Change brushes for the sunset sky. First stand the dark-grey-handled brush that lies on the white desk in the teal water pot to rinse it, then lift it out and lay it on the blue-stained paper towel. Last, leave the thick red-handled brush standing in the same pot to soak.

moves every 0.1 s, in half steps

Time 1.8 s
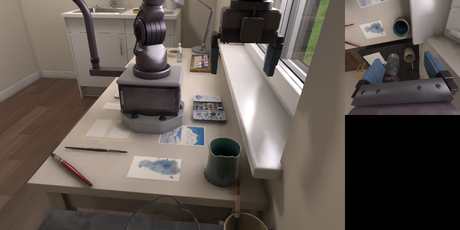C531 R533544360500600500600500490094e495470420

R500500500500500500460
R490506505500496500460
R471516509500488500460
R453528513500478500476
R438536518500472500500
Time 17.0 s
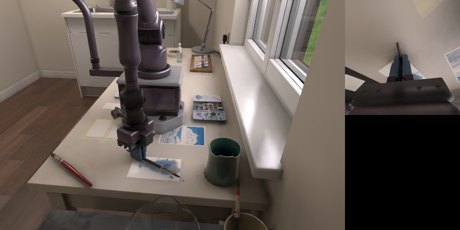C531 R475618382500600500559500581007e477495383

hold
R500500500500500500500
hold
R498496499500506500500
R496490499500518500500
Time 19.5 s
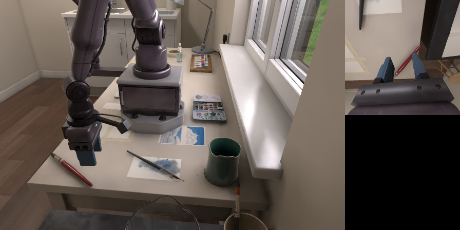C531 R446605366501600500496500400044e472489388

R470500483500570500500
R472502483500566500500
R476500485499556502500
R481500489501546503500
R488500493500530500500
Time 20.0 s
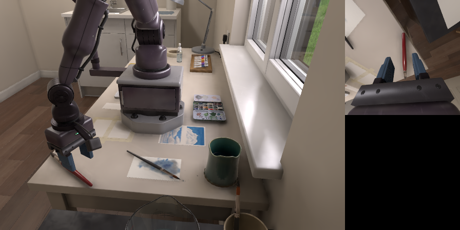C531 R440605362500600500446500416044e475493384

R494500498500512500500
hold
R500500500500500500500
hold
R501512498500502500500e503512491
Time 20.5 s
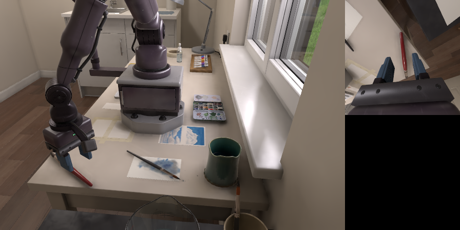C531 R439605362500600500444500417044e475494384

R501534496500506500500
R499550496500510500500
R499554497500510500500
R501546498500506500500
R501532498
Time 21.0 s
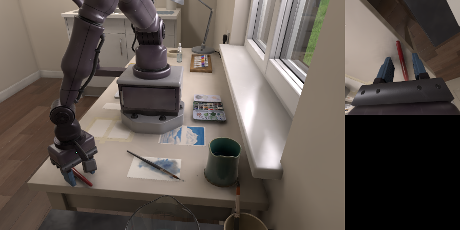C531 R439617361500600500438500421044e472502378

R501518498
hold
hold
hold
R499500502500502500460
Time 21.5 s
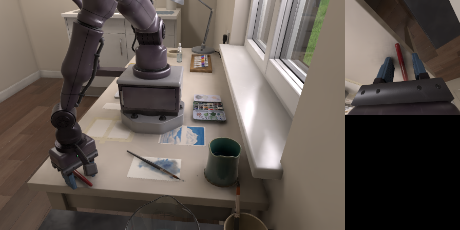C531 R440619361500600500438500422044e471504377

R500500500500502500460
R500500500500500500466
hold
hold
hold
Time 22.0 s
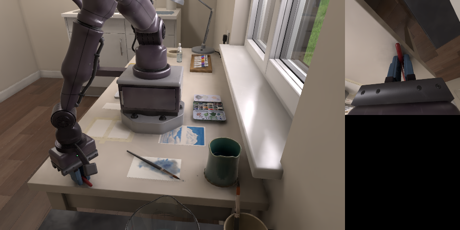C531 R440619361500600500438500422011e471504377

R506490500498498499500
R520474503497494497500
R538454507496488494500
R552440510493484489500
R563430514492480487500
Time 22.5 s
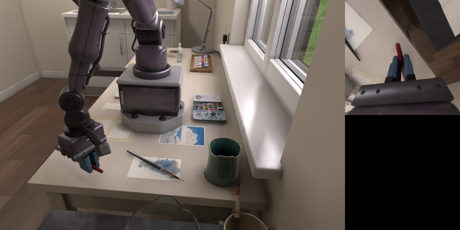C531 R448608363506600496445500416011e473494383

R574422518491478484500
R582422519492474482500
R586424520492472480500
R589428524492470476500
R593432525492470476500
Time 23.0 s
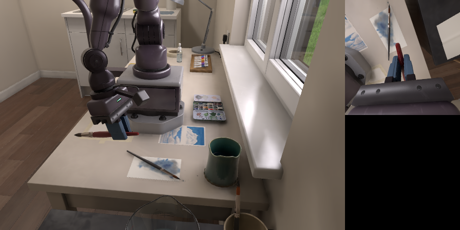C531 R471588369526596491468499405011e478477402

R596438524494470476500
R599442525496468475500
R601446526498468476500
R602452524498468476500
R603458522499470474500
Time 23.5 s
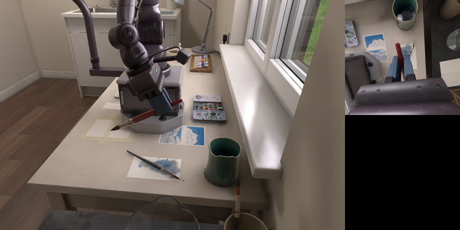C531 R498573375547588498497500400011e482469418

R603462520501470475500
R604464518503468475500
R601468515504468476500
R598472512505470474500
R595474509507470475500
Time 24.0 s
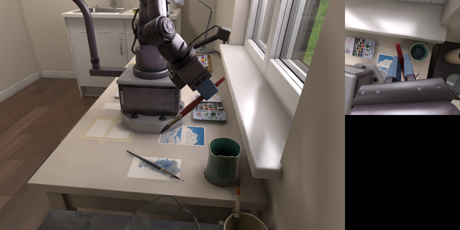C531 R525564380564575517526500403011e486469419

R591476507506468477500
R583478505508468477500
R577480500510470478500
R568484499511472481500
R558486500511474483500
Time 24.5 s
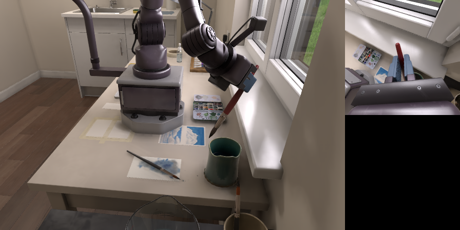C531 R544559380568561540550500414011e491474408

R546490497507480486500
R529494498505488491500
R513496500
hold
R500500500500500500500
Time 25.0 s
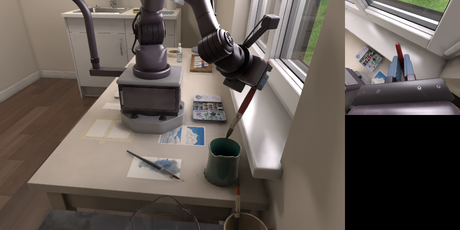C531 R551558380568555549559500419011e494477403

hold
R495514496
R490536492
R485560488e511528464
R482580485
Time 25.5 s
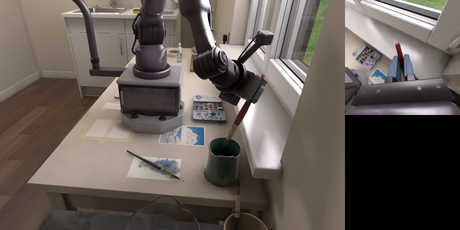C531 R549567378568554550559500419011e495481398

R479584486
R479576486
R485558488
R490538492
R495520496
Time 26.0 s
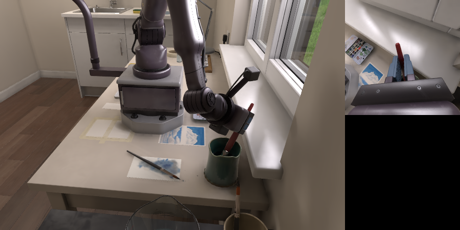C531 R545583376568554550559500419011e496492387

hold
hold
hold
hold
R500500500500500500540
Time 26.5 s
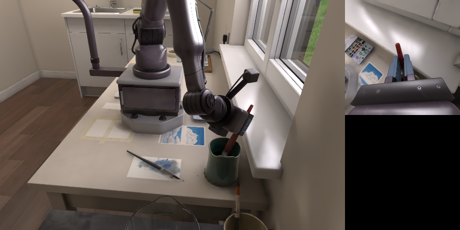C531 R545583375568555549559500419011e496492386

R500500500500500500540
R500500500500500500540
R500500500500500500523
hold
hold
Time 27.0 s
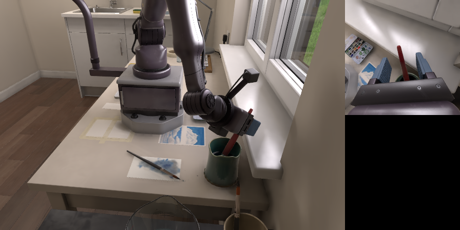C531 R545583375568555549559500419060e496492386

R500496500
R495480496496500505500
R488458491491500512500
R483434488487500519500
R478418484484500522500
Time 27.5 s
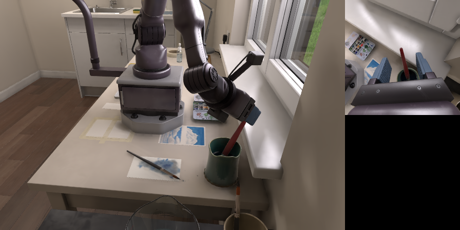C531 R542572373562565545559500419060e495484394

R478418484484500522500
R479428486485500518500
R486446491488498515500
R492464493494500511500
R495482496
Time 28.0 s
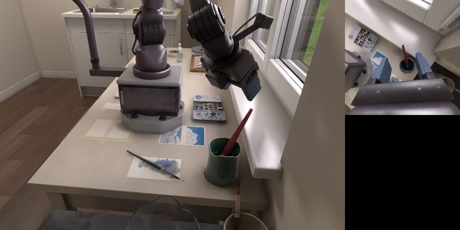C531 R538557371552577538559500419060e493474408

hold
hold
hold
hold
hold
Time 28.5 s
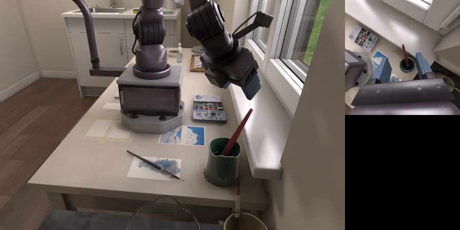C531 R538557371552577538559500419060e493474409

hold
hold
hold
hold
hold
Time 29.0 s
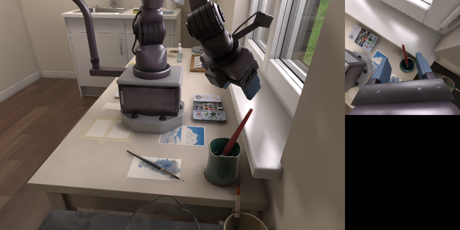C531 R538557371552577538559500419060e493474409

hold
hold
hold
hold
hold
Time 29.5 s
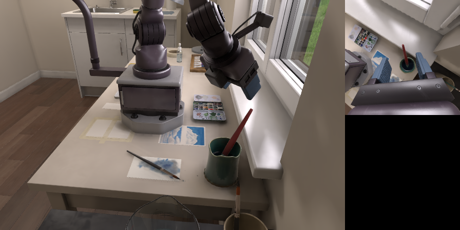C531 R538557371552577538559500419060e493474409

done
